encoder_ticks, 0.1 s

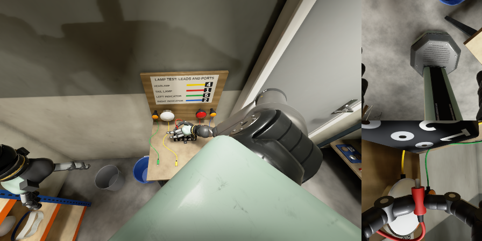R joints 22 73 -88 100 38 -8 -25, 493 -370 926, 86 24 -45, -28 96 0, 7, tips 0 -16 128, 23 77 145, 0 9 130, -23 77 145. L joints 119 39 -114 121 -74 16 -100, 451 179 1184, 0 0 -100, 0 -100 0, 126, tips 0 76 145, 23 -74 147, 0 -74 147, -23 -74 147. Torso joints 914. Base. Head -43 52. Camera 109 -54 1634, 45 -43 -79, -69 -73 0
2294,2874,1043,3190,2479,1962,1761,7,0,-16,128,23,77,145,0,9,130,-23,77,145,3401,2493,751,3430,1204,2232,910,126,0,76,145,23,-74,147,0,-74,147,-23,-74,147,914,0,0,2048,1554,2636

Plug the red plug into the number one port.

2285,2854,1042,3162,2491,1974,1754,0,0,-7,124,23,74,146,0,-6,121,-23,74,147,3401,2493,751,3430,1204,2232,910,126,0,76,145,23,-74,147,0,-74,147,-23,-74,147,914,0,0,2048,1554,2636
